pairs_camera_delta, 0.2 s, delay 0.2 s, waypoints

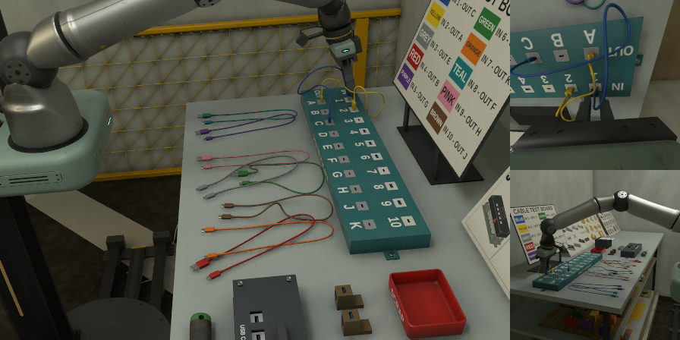R 236 -210 1351, 29 84 45, -6 -46 89, 14. Camera 656, -5 -83 -55

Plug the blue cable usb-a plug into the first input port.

position x=+2 y=-1 z=+4 rotation rx=+0.4 ry=-1.4 rz=+2.3 grip=-10
